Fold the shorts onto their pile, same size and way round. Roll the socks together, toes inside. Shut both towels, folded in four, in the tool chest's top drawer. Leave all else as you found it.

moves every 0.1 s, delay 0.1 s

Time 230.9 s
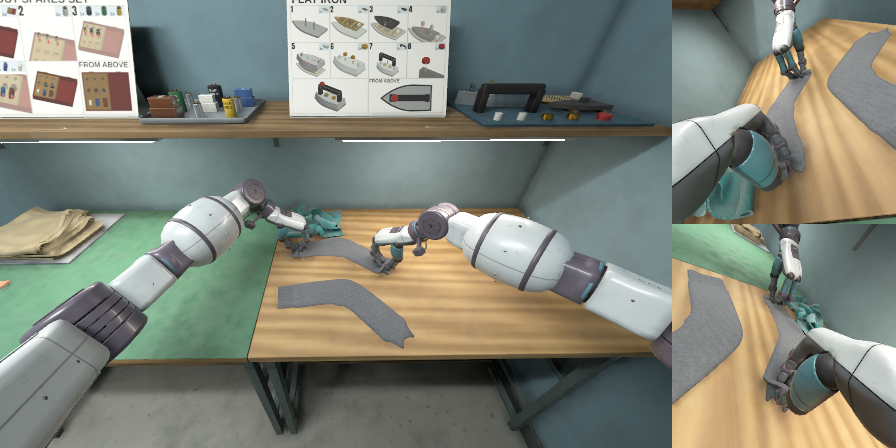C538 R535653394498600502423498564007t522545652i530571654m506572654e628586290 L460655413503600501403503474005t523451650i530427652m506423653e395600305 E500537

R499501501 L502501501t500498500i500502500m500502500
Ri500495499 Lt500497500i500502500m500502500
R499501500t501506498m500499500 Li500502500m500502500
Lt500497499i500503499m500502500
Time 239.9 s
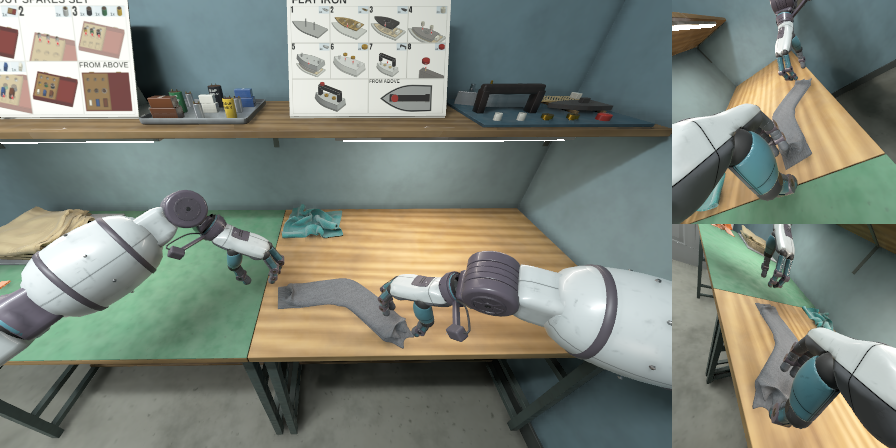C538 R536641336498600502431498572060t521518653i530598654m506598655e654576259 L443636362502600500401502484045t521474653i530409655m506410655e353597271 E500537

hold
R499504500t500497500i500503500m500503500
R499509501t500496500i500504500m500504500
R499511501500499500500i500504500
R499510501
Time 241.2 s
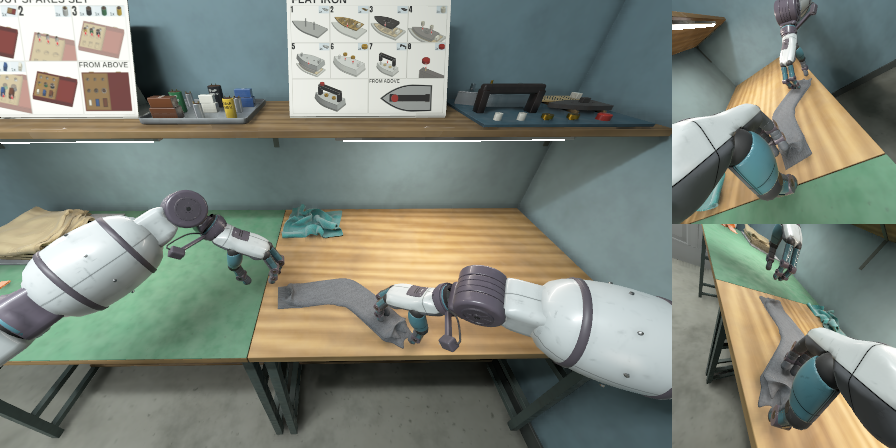C538 R535650337498600502429497571067t521514653i530602654m506602654e652581259 L443636362502600500401502484045t521474653i530409655m506410655e353597271 E500537

R500504500
R500504500
R500504500
R500504500
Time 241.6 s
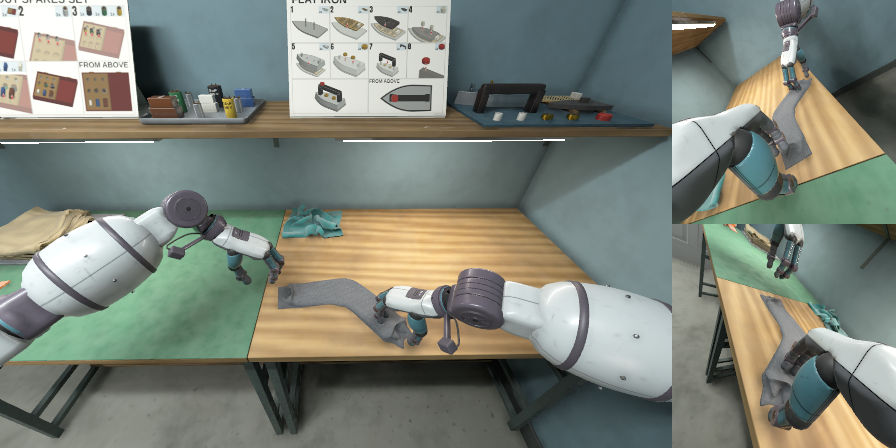C538 R534652337498600503429496571067t521514653i530602654m506602654e652582259 L443636362502600500401502484045t521474653i530409655m506410655e353597271 E500537

R500503500
hold
Rm500501500
Rt500499500
Rt500503500i500498500m500499500
R500502501t500505500i500495500m500495500
R499502501
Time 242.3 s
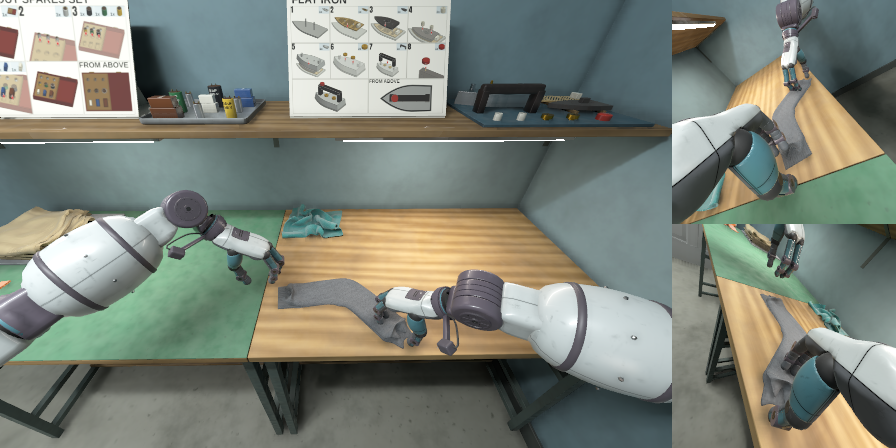C538 R534653337498600503429496571067t521514653i530601654m506601654e652582259 L443636362502600500401502484045t521474653i530409655m506410655e353597271 E500537

R498502502t500503500i500499500m500499500
R498502502t501507500i500497500m500499500
R498502502t501511499i500494500m500498500
R498502502t501515498i500491499m500496499
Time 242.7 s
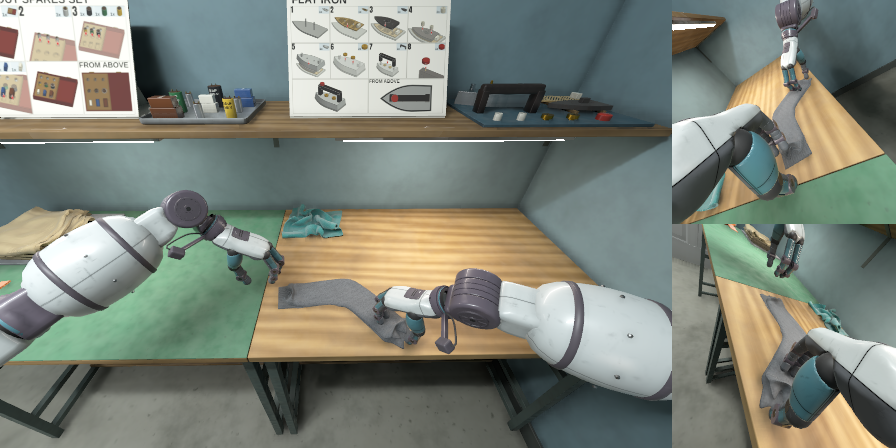C538 R534653338498600503429497571058t521519653i530597654m506598654e651583260 L443636362502600500401502484045t521474653i530409655m506410655e353597271 E500537

R498502502t501514498i500491499m500495499
R498502502t500510499i500492499m500495500
Rt500507499i500493499m500495500
R499501501t500506499i500494499m500495500
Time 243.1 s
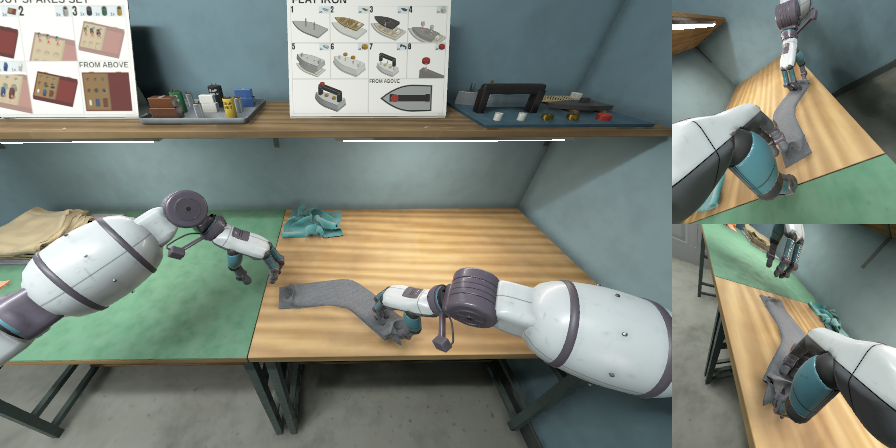C538 R533653338497600503429496571035t522534651i530588654m506592653e651583261 L443636362502600500401502484045t521474653i530409655m506410655e353597271 E500537

R498501502t500505500i500494500m500495500
R498501502t500505500i500495500m500496500
R499501502t500504500i500495500m500496500
R499501501t500505499i500495499m500496500
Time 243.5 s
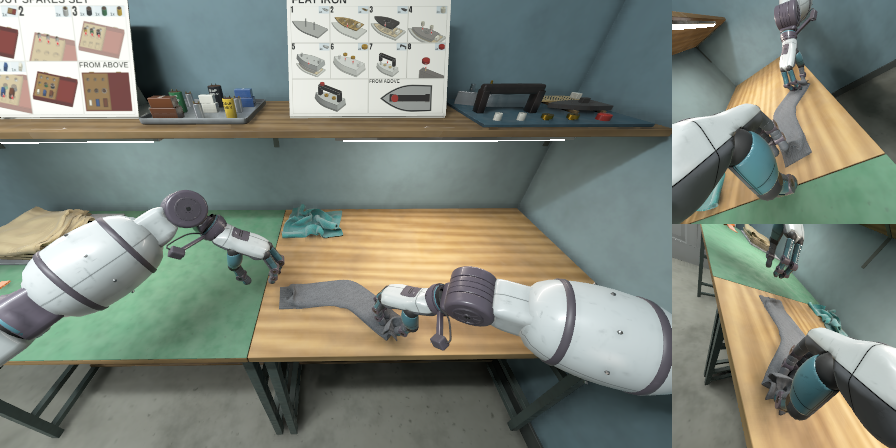C538 R532653339497600503429496571024t522540651i530582653m506586653e650584261 L443636362502600500401502484045t521474653i530409655m506410655e353597271 E500537

R498501501t500504499i500495499m500496500
R498501502t500504499i500495499m500496500
R498501502t500503500m500497500
R498501502t500503500i500497500m500497500
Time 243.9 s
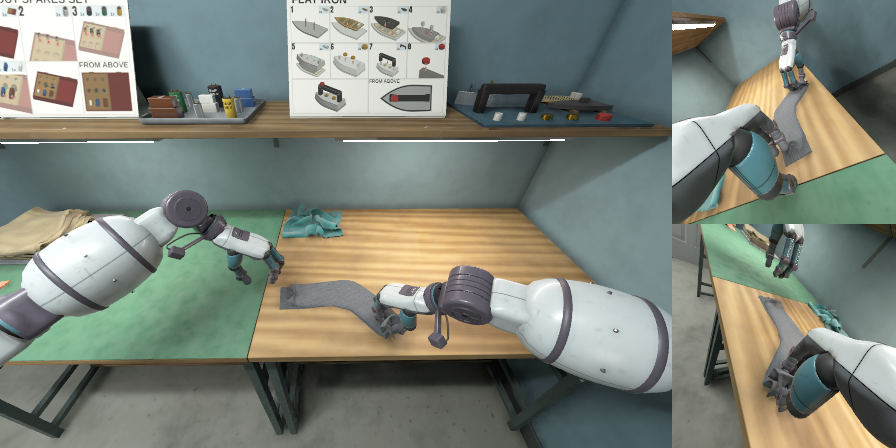C538 R531653340497600503429496571014t523545650i530577652m506581653e649584262 L443636362502600500401502484045t521474653i530409655m506410655e353597271 E500537

R498501502t500503500i500497500
Rt500503499i500497500m500498500
R499501502t500503499i500497500m500498500
R498501502t500503500
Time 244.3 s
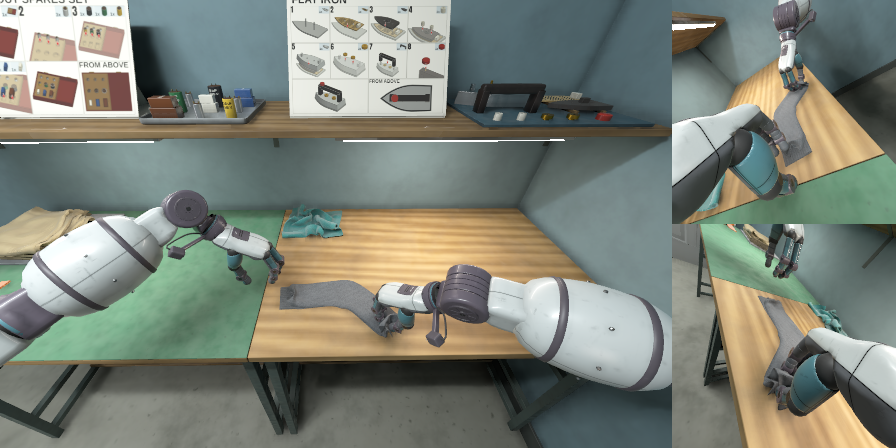C538 R531653340498600503429496571008t523547650i530573652m506578652e649585263 L443636362502600500401502484045t521474653i530409655m506410655e353597271 E500537

R498501502i500498500m500498501
R498501502t500503500i500498500
Rt500504499i500497500m500498501
Rt500505499m500498500
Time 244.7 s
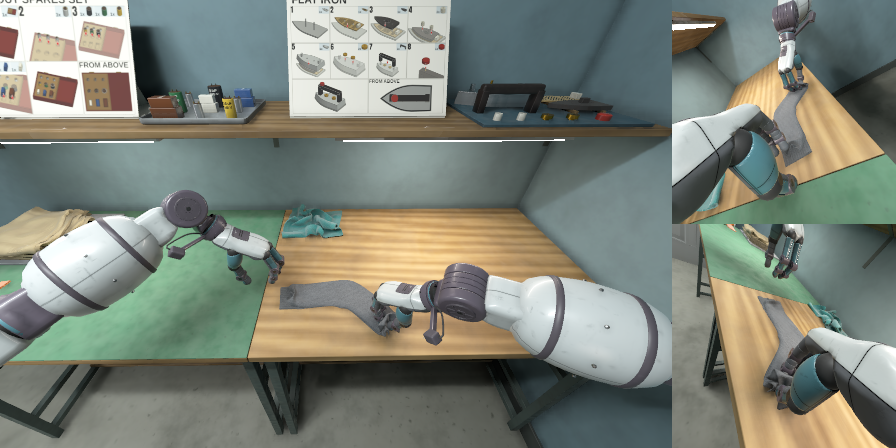C538 R530653341498600503429496571005t523548651i530572653m506575653e648585264 L443636362502600500401502484045t521474653i530409655m506410655e353597271 E500537

Ri500496499m500498500
Rt500506499m500498500
Ri500496499m500498500
Rt500506498i500495499m500498500
Rt500506498m500498500
Rt500507498
Ri499494499m500498500
hold
Ri500494498m500498499
Rt500509497i500493497m500498499
Rt501512496i500492497m500497499
R501501500t501517494i499488496m500495499
R501500500t501517494
R500499500t501517493i500487495
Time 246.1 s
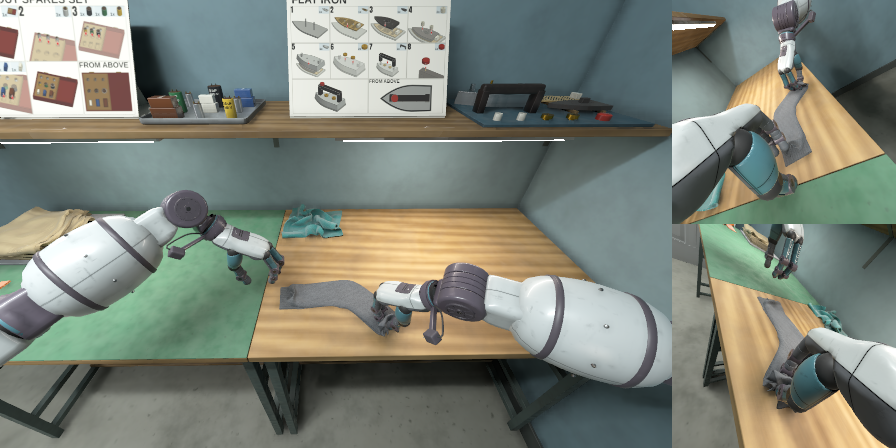C538 R530653341497600503429496571000t523549651i530571654m506569653e648585264 L443636362502600500401502484045t521474653i530409655m506410655e353597271 E500537

R500498501499500499500t502518493i500486495m500496498
R499494502496500496500e495494514
R497490504492500492500 Le498497501
R495487505490500490500m501497499
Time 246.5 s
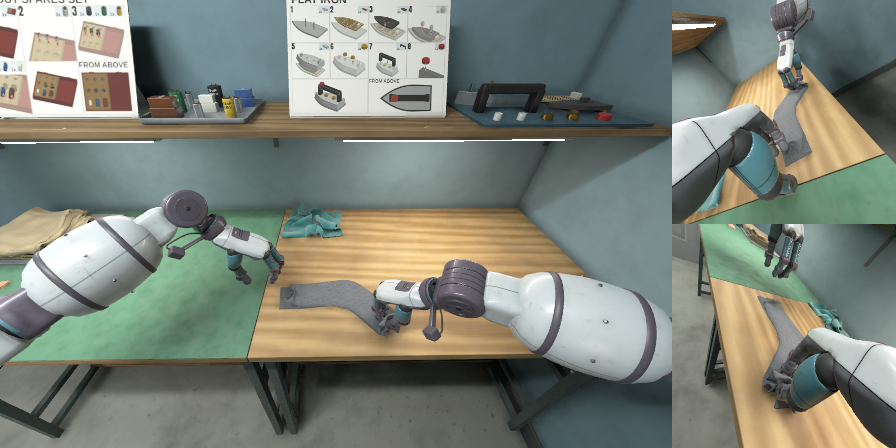C538 R530651341500600500429500571000t522550651i530571654m505568652e647584266 L443635362502600500401502484045t521474653i530409655m506410655e353597271 E500537

R494487505490500490500
R493490507489500489500
R491492509489500489500m500497499
R489492510489500489500
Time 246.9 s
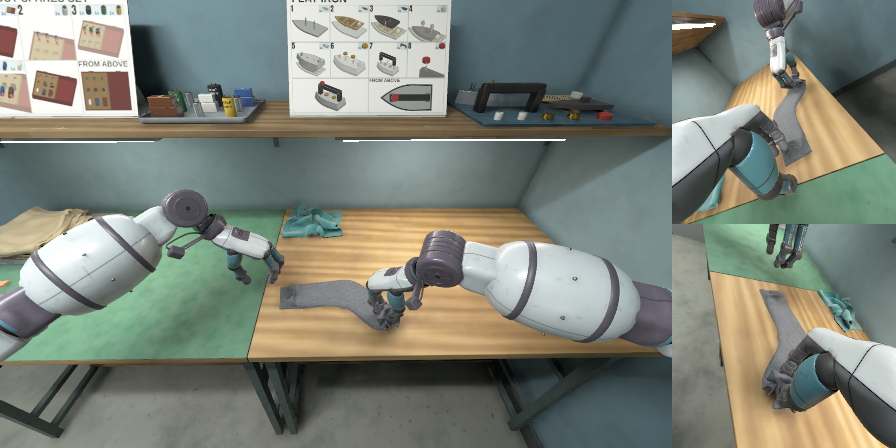C538 R528646343515598485431521569000t523550651i530571654m506567652e640582279 L443635361502600500401502484045t521474653i530409655m506410655e353596271 E500537

R489493510489500489500i500485494
R489493510489500489500
R490494510489500489500t501518493
R490498511489500488500
